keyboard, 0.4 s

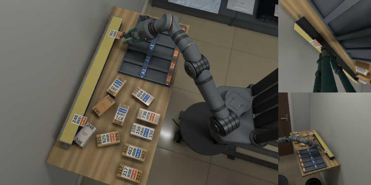R -78 998 680, -73 66 17, 65 75 -15, 26. Camera 1028, 0 94 34, 100 0 0

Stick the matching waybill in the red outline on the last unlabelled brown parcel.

> a6 f13 w26 e3
